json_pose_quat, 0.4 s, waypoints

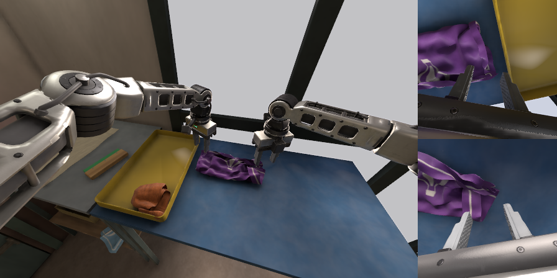R 489 -202 83, 0 0 -100, 21 -98 0, 52. L 569 30 83, 3 1 -100, 67 74 3, 45. Base. Head 0 39. Camera 126 0 475, 78 0 -63, 0 -100 0
{"right": {"position": [0.489, -0.202, 0.083], "rotation": [0.000, 0.994, 0.107, -0.002], "gripper": 0.052}, "left": {"position": [0.569, 0.030, 0.083], "rotation": [0.012, 0.360, 0.933, 0.010], "gripper": 0.045}, "base": [0.000, 0.000, 0.000], "head": [0.001, 0.682]}

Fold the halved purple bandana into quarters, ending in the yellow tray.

{"right": {"position": [0.477, -0.197, 0.087], "rotation": [0.001, 0.993, -0.118, -0.001], "gripper": 0.059}, "left": {"position": [0.554, 0.034, 0.087], "rotation": [-0.001, 0.124, 0.992, 0.001], "gripper": 0.051}, "head": [0.000, 0.681]}
